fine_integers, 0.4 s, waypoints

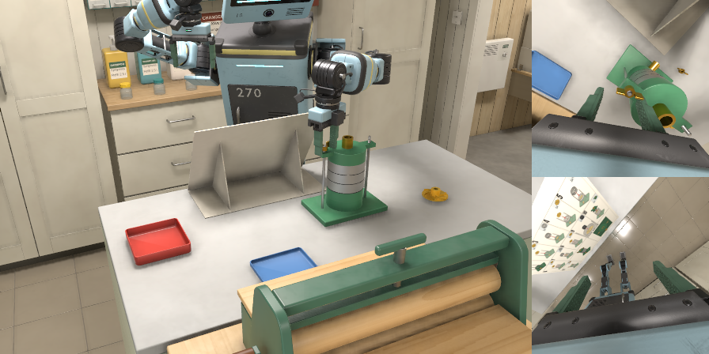R 402 -160 398, 0 0 -100, 0 -100 0, 110. L 614 275 227, 1 0 -100, -84 54 -1, 58. Base. Camera 1927 348 794, -88 -16 -45, -18 98 -2
40215,-16008,39754,-31376,37,-7,11000,61449,27460,22664,-15128,27491,-76,5779,0,0,0

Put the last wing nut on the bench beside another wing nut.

40230,-15999,39757,-31382,40,-6,11000,59875,27005,22738,-15144,27518,-78,5780,17,-2,-2
